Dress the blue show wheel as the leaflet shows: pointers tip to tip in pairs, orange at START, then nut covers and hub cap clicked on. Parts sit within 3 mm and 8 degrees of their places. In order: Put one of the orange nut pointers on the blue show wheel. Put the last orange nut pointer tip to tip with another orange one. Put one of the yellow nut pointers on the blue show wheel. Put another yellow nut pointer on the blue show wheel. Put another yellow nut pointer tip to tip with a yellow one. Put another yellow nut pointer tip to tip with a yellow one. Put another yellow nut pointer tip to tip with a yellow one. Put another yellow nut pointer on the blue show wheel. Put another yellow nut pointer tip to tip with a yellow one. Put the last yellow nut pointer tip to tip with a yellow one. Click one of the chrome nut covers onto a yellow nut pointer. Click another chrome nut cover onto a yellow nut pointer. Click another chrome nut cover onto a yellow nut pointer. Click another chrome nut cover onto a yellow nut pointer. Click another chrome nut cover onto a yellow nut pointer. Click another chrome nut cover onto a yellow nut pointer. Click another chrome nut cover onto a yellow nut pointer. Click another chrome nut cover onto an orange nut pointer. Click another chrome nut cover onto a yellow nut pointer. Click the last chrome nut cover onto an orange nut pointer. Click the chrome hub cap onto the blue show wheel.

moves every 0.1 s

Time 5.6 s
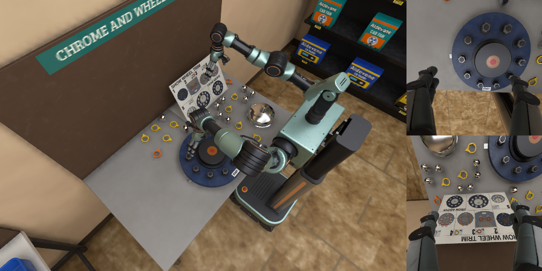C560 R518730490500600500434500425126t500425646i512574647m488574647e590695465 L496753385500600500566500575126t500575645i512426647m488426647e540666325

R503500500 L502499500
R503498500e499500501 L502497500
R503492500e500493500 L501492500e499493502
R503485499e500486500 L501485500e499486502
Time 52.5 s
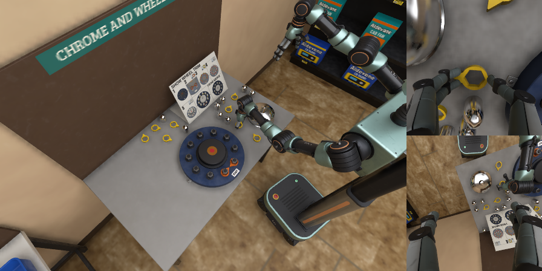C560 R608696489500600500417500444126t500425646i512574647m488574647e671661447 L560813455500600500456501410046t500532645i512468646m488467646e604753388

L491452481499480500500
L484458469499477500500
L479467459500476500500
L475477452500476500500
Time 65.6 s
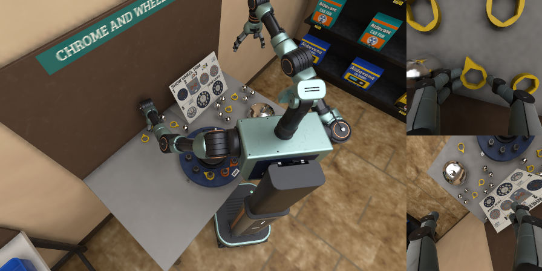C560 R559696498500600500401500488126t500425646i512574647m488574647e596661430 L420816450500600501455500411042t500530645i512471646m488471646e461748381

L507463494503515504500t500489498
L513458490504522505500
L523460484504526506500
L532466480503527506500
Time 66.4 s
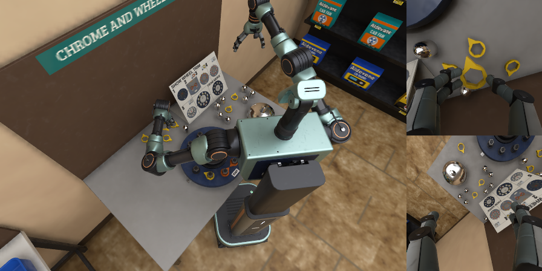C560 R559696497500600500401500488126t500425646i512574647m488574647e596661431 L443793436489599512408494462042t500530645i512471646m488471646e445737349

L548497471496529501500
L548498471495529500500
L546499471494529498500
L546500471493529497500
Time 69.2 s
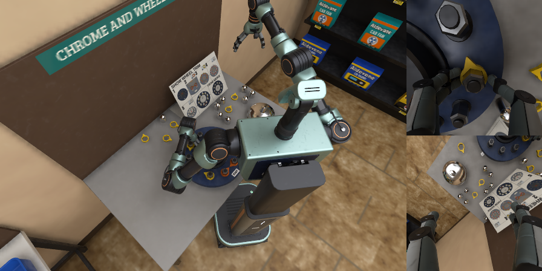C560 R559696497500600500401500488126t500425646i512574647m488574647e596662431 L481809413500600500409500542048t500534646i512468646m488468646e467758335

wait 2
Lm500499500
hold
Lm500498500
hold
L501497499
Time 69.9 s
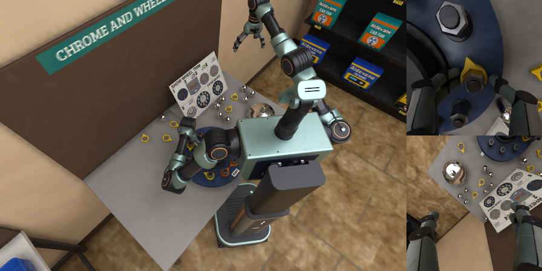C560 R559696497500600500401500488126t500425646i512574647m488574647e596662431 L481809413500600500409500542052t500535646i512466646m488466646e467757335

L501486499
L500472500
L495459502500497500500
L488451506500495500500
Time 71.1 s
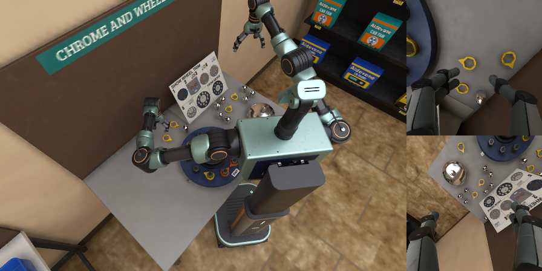C560 R559696497500600500401500488126t500425646i512574647m488574647e596661430 L432787429500600500401500511053t500535646i512466646m488465646e439725349

L436502501501489501500
L440506499500490501500
L456518498500491501500
L473531498500492501500
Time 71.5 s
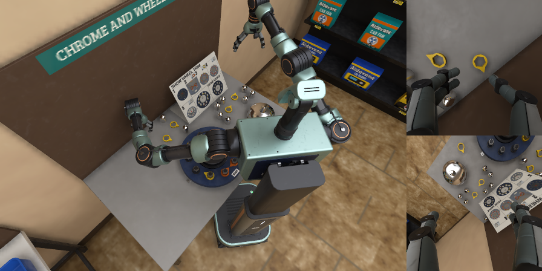C560 R559696497500600500401500488126t500425646i512574647m488574647e596661430 L409793429501600500400501496053t500535646i512466646m488465646e441729356

L488532498500495501500
L498524499500498502500
L501513498500499502500
L502503498
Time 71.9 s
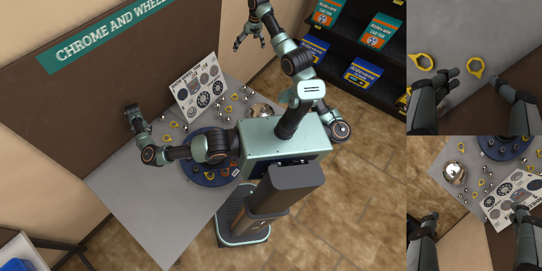C560 R559696498500600500401500488126t500425646i512574647m488574647e596661430 L407802429500600500400500493053t500535646i512466646m488465646e445736359

hold
L502499499500500500500
hold
hold
L500508498500499500500
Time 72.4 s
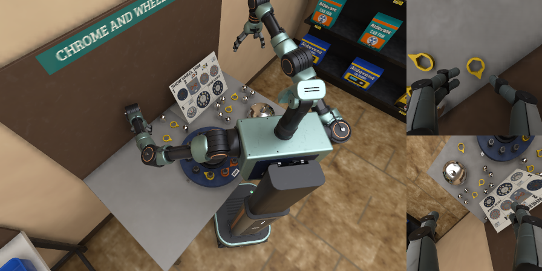C560 R559696497500600500401500488126t500425646i512574647m488574647e596661430 L407802429500600500400500493053t500535646i512466646m488465646e445736359

L499517498500497500500
L500523498500497500500
L500524499
L500522499
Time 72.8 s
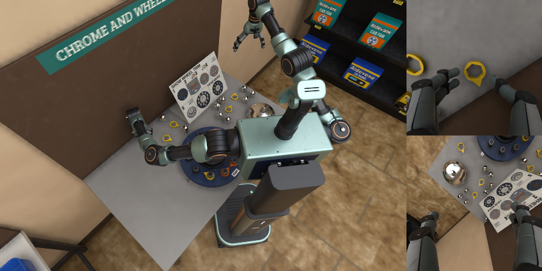C560 R559696497500600500401500488126t500425646i512574647m488574647e596661430 L406812429500600500401500490053t500535646i512466646m488465646e449741362

L501518499
L501511499
L501507499
hold
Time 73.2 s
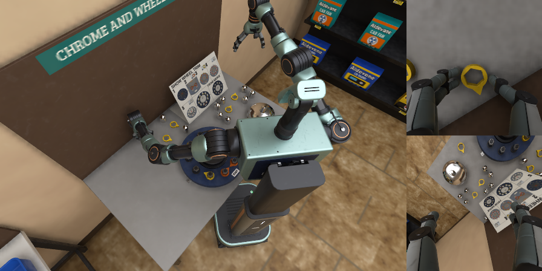C560 R559696497500600500401500488126t500425646i512574647m488574647e596661430 L406818429500600500401500490053t500535646i512466646m488465646e451743365

hold
L501500499500499500500
Lt500495500i500504501m500505501
hold
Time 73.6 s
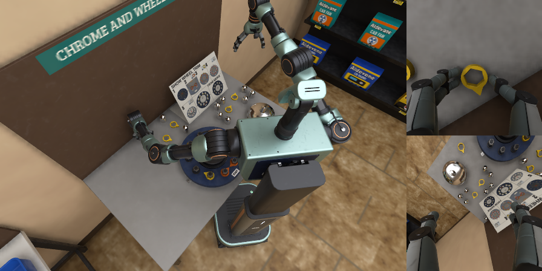C560 R560696497500600500401500488126t500425646i512574647m488574647e596661430 L406818429500600500401500489052t500535646i512466646m488465646e451743365

Lt500495500i500505500m500505500
Lt500495500i500505500m500505500
Li500506500m500506500
Lt500499500i500501500m500502500
Lt500495499i500503499m500503499
Lt500491497i500506498m500506498
Lt500488497i500509498m500509498
hold
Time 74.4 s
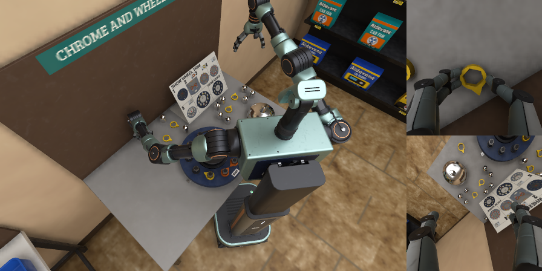C560 R559696497500600500401500488126t500425646i512574647m488574647e596661430 L406818429500600500401500489042t500529645i512470646m488470646e451743365

L501494498
L501483498
L501467497i500509498
L502453494
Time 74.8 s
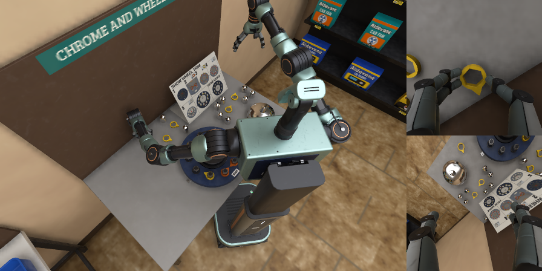C560 R559696498500600500401500488126t500425646i512574647m488574647e596661430 L406811429500600500401500489042t500529645i512470646m488470646e448740362

L502453486
L503465475
L504480472
L504491475
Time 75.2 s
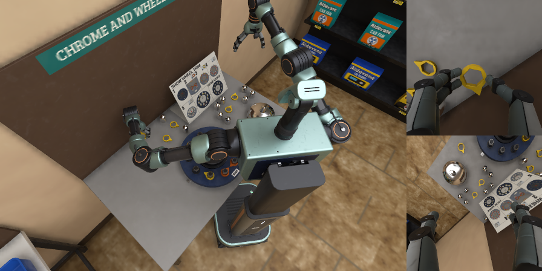C560 R559696497500600500401500488126t500425646i512574647m488574647e596661430 L407797421499600500401499489042t500529645i512470646m488470646e439723349

L504496483
L503498492
hold
L501498498
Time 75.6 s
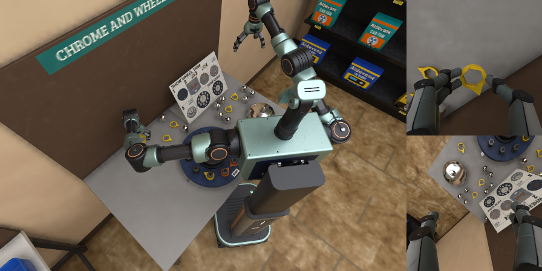C560 R560696497500600500401500488126t500425646i512574647m488574647e596661431 L407797417500600500401500489042t500529645i512470646m488470646e436712346

hold
hold
hold
hold
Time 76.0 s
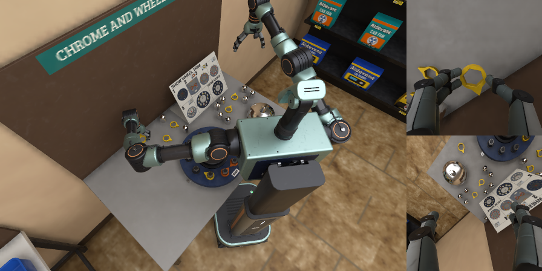C560 R559696497500600500401500488126t500425646i512574647m488574647e596661431 L407797417500600500401500489042t500529645i512470646m488470646e436712346

L502498497
hold
L501497497
hold
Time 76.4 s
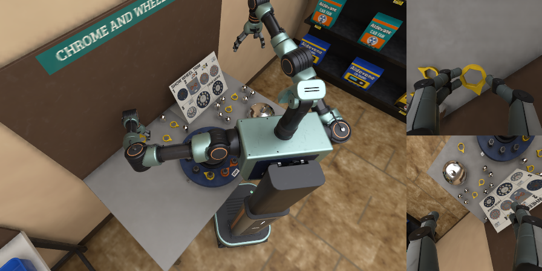C560 R559696497500600500401500488126t500425646i512574647m488574647e596661431 L407797417500600500401500489042t500529645i512470646m488470646e436711346

hold
hold
R502496497e499499501 L502494498e501499500
R502489497e499492501 L502487498e501492500
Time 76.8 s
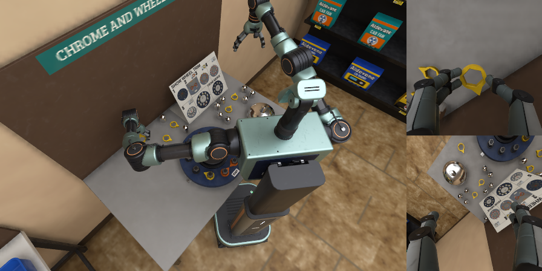C560 R559695497500600500401500488126t500425646i512574647m488574647e596661431 L407795417500600500401500489042t500529645i512470646m488470646e435710347

R502481497e499488503 L502479498e500483500
R503474497e499489505 L502473498e499473501
R503473497e499487504 L502471497e498468502
R503475498e500482502 L501473497e499474501
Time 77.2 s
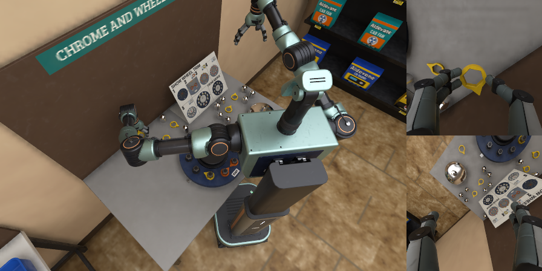C560 R559684497500600500401500488126t500425646i512574647m488574647e596655432 L407785417500600500401500489042t500529645i512470646m488470646e435698347

R502477498e500479501 L501475498e500480500
R502478497e500479500 L502476498e501482499
R502478497e500477500 L501476498e501483499
R502483497e500470496 L502481497e503494497
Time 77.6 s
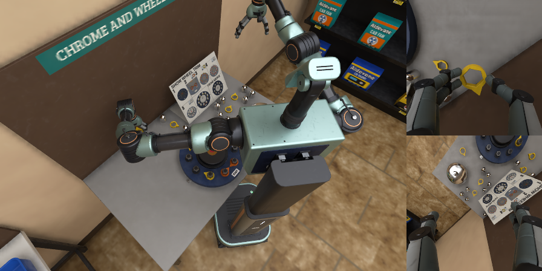C560 R559675497500600500401500488126t500425646i512574647m488574647e596645432 L407775417500600500401500489042t500529645i512470646m488470646e435689347

R502491497e500479496 L502489497e503501498
hold
hold
hold
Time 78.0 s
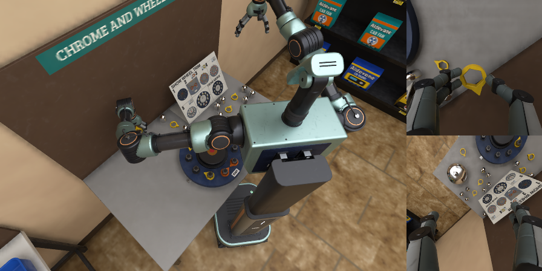C560 R559674497500600500401500488126t500425646i512574647m488574647e596639431 L407774416500600500401500489042t500529645i512470646m488470646e436688346

R503499498
hold
B496503501
B487510503
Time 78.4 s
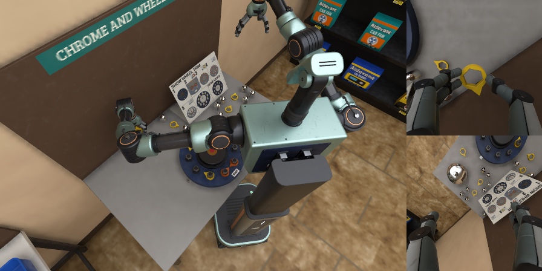C560 R559674497500600499401500488126t500425646i512574647m488574647e596639430 L407774416500600500401500488042t500529645i512470646m488470646e435688346

B480515505
B483514505
hold
hold
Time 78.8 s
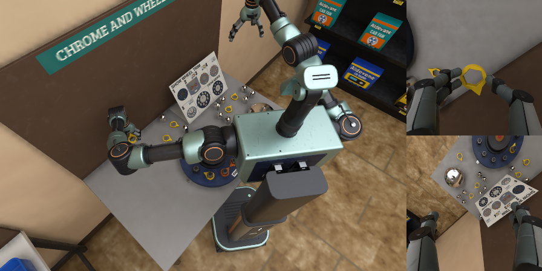C560 R550672486501600501401501487126t500425646i512574647m488574647e590639423 L400775404501600501401501487042t500529645i512470646m488470646e431688337

hold
hold
hold
hold
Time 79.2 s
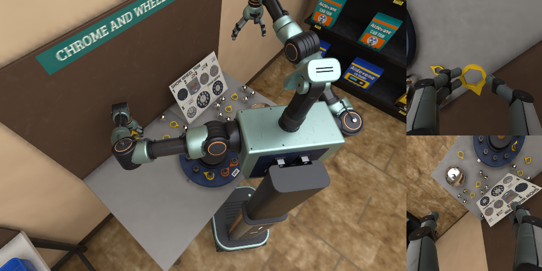C560 R555674492500600499401500487126t500425646i512574647m488574647e591639424 L403774409500600500401500488042t500529645i512470646m488470646e431688338

hold
hold
hold
hold
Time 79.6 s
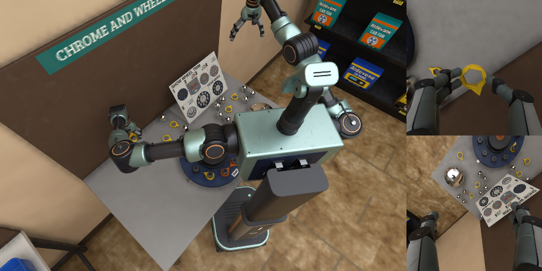C560 R552673489500600500401500487126t500425646i512574647m488574647e590639424 L402774407500600500401500487042t500529645i512470646m488470646e431688338

R505501500 L515499503500502500500
L527502504500505500500
L541505506500508500500
L553507508500510500500
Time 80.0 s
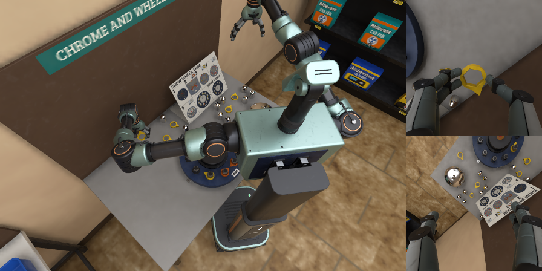C560 R553673490500600500401500487126t500425646i512574647m488574647e591639423 L415776410500600500400500496042t500529645i512470646m488470646e431689337

L561507507500512500500
L565507505500512500500
L565508499500512500500
L564509492501512500500
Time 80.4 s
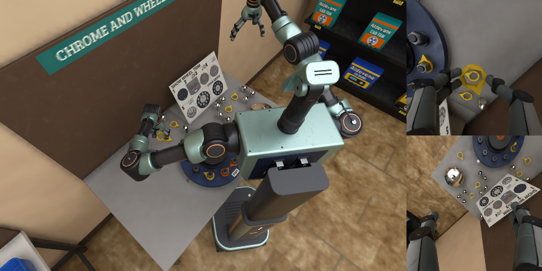C560 R553674490500600500401500487126t500425646i512574647m488574647e591639423 L442780412500600500401500514042t500529645i512470646m488470646e436704334

L560510483500512500500
L557510476500512499500
L556511470500512499500
L553513467500512500500
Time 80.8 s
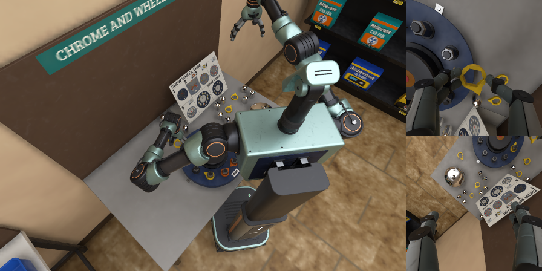C560 R553673490500600500401500487126t500425646i512574647m488574647e590639423 L466786401500600500405500532042t500529645i512470646m488470646e444715326

L546515469500511500500
L536515474500509499500
L523516483499506499500
L511516491499503500500
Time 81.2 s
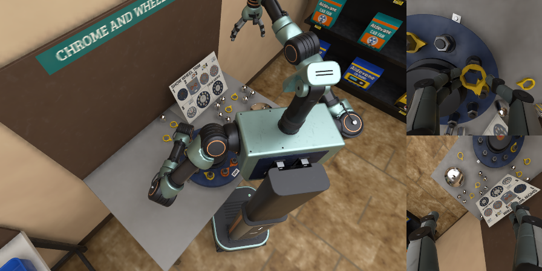C560 R553673490500600500401500487126t500425646i512574647m488574647e590639424 L479793392500600500409500542042t500529645i512470646m488470646e460728315

L503510497
L501503499
hold
hold
hold
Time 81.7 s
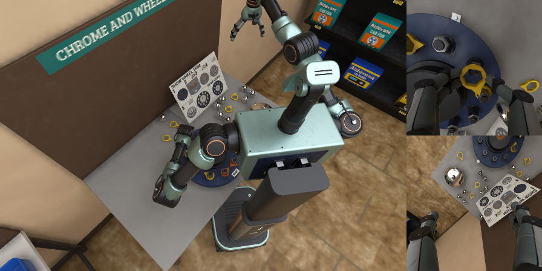C560 R553674490500600500401500487126t500425646i512574647m488574647e590639424 L479795392500600500410500543042t500529645i512470646m488470646e464731314

hold
hold
L500500500
hold
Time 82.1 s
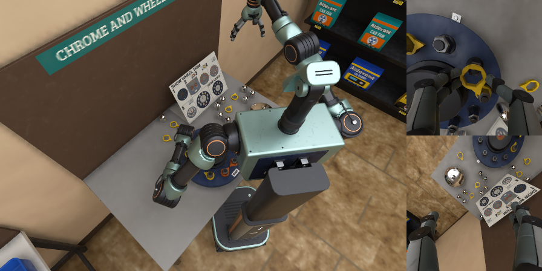C560 R553673490500600500401500487126t500425646i512574647m488574647e590639424 L479795392500600500410500543042t500529645i512470646m488470646e464731314

hold
L501499500
hold
hold
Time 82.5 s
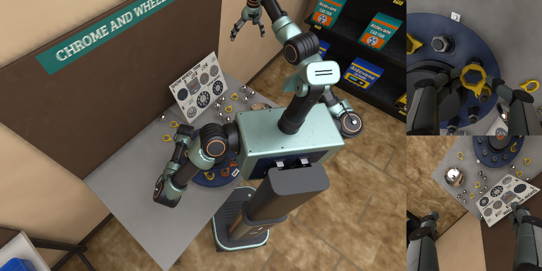C560 R553674490500600500401500487126t500425646i512574647m488574647e590639424 L479795392500600500410500543042t500529645i512470646m488470646e464731314

L500507499500501500500
L499515499500502500500
L500516499
L501514499
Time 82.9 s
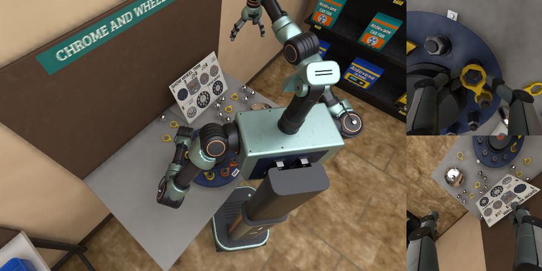C560 R553674490500600500401500487126t500425646i512574647m488574647e590639424 L479800392501600499410501544042t500529645i512470646m488470646e468734314

L501514499
L501515500
L501517499
L501513500501500500500t500491498i500507499m500505499
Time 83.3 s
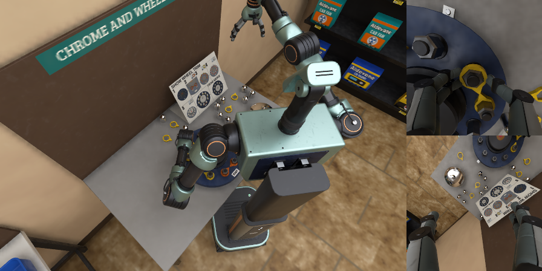C560 R553673489500600500401500487126t500425646i512574647m488574647e590639424 L479806392500600499410501544041t500529645i512470646m488471646e473737314

L502507500t500497500i500502500m500501500
L502502500t500501500i500499500m500499500
Lt500502500i500498500m500498500
Lt500503500i500497500m500496500
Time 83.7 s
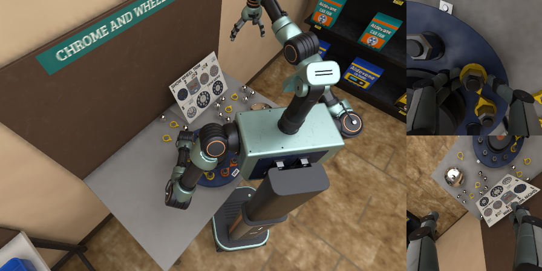C560 R553674490500600500401500487126t500425646i512574647m488574647e590639424 L479808392500600500410500544045t500531646i512468646m488470646e475738313

Lt500503500i500497500m500496500
hold
Lt500503500i500499500
hold
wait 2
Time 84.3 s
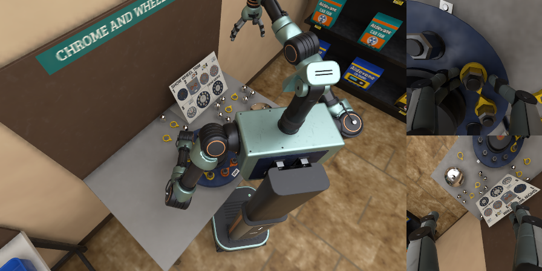C560 R553673490500600500401500487126t500425646i512574647m488574647e590639424 L479808392500600500410500544052t500535646i512466646m488466646e475738313

L501486499
L500471500500498500500
L497460503500489500500
L493459507500478500500
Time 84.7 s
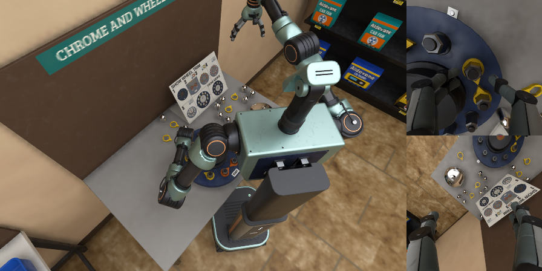C560 R553673490500600500401500487126t500425646i512574647m488574647e590639424 L478798393500600500407500538052t500535646i512466646m488466646e466733314

L483472517500469500500
L474489528500464500500
L470498533500462500500
L469499533500460500500
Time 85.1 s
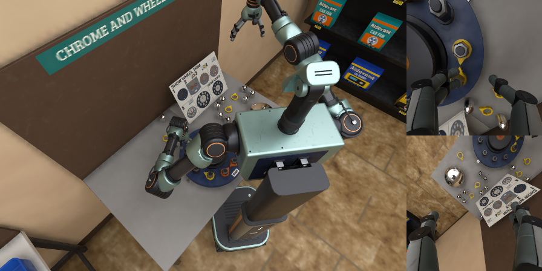C560 R553674490500600500401500487126t500425646i512574647m488574647e590639424 L468791403500600500401500489052t500535646i512466646m488466646e456729325

L470499532500460500500
L470498532500461500500
R502499497 L469498532500461501500
L470499531500462501500
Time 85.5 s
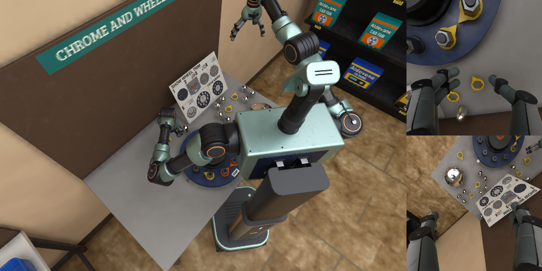C560 R553673490500600500401500487126t500425646i512574647m488574647e590639424 L455791418501600499424500435052t500535646i512466646m488466646e456732338

L470500532501461501500
L472502530501462501500
L480512521500465501500
L489522511500470501500
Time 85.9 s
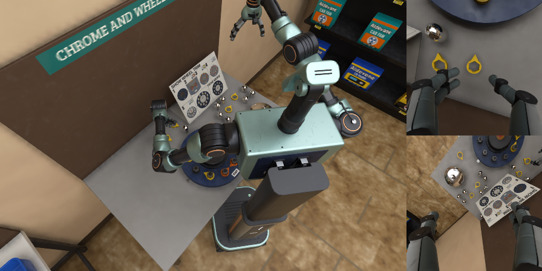C560 R553673490500600500401500487126t500425646i512574647m488574647e590640424 L443794430501600499470500405052t500535646i512466646m488466646e459735352

L496523504501481501500
L500518500501489501500
L501509499
hold
